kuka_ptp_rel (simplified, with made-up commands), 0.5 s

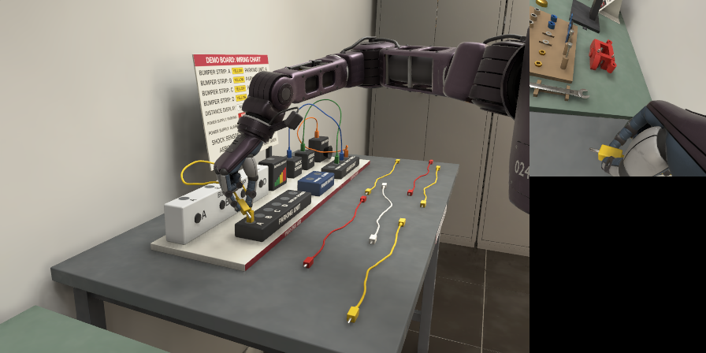R joints 104 72 -112 112 85 -52 19, 463 -261 152, -16 1 -99, 91 39 -14, 2, tips 13 29 104, 14 49 105, 6 38 53, -8 35 47, -18 35 42. Torso joints 674. Base. Camera 470 471 396, -6 -96 -26, -100 7 -1

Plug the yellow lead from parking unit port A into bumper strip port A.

PTP_REL {A1 4.15, A2 1.02, A3 1.40, A4 -0.46, A5 -16.28, A6 -12.20, A7 3.19}
GRIP(0.0)
